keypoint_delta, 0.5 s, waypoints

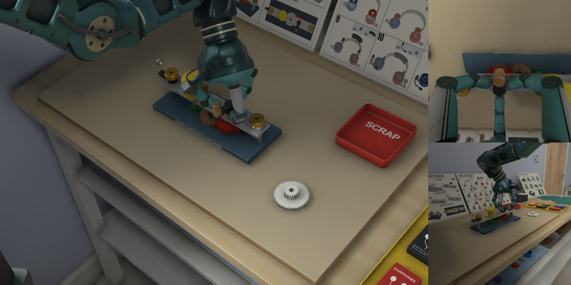R -46 821 860, 1 100 -1, -32 1 95, 31, tips 0 -25 137, 21 12 136, -21 12 136. Base. Camera 894, -7 72 69, 100 9 0

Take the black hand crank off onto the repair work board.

R500500500494499517506499483t500510496i489494495m511494495 B500500500
